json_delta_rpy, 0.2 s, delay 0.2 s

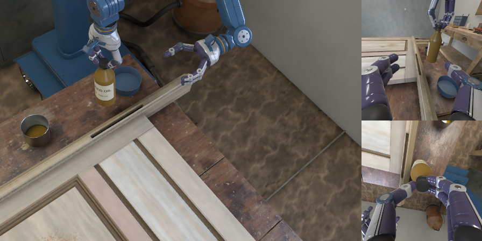R 517 -265 292, 0 -1 -100, -95 -30 0, 18, tips 0 -18 144, 12 17 146, -12 18 146. L 625 -65 239, -18 -97 -18, -98 18 -1, 95, tips 0 56 145, 12 -55 147, -12 -55 147. Camera 1160 -731 1315, -30 43 -85, 65 75 15

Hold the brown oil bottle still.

{"right": {"position": {"x": 23.4, "y": 28.0, "z": 3.3}, "rotation": {"roll": -0.3, "pitch": -0.2, "yaw": -0.5}, "grip": 0.03}, "left": {"grip": 0.76}}
